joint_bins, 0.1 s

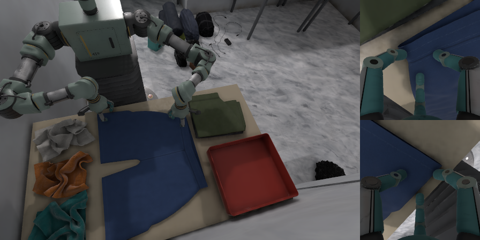R joints 88 27 -97 131 -128 102 71, 347 -80 25, 0 1 -100, -100 -1 0, 55, tips 0 -35 147, 31 18 147, -31 18 147. L joints 67 52 -64 105 -146 126 4, 479 307 29, 0 0 -100, 100 0 0, 54, tips 0 35 147, 30 -18 147, -30 -17 147. Torso joints 257. Base. Camera 886 153 897, -41 16 -90, 27 96 5

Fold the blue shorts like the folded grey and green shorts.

128 128 128 128 128 128 128 99 128 128 128 128 128 128 128 128 128 128 128 128 128 128 128 128 98 128 128 128 128 128 128 128 128 128 128 128 128 128
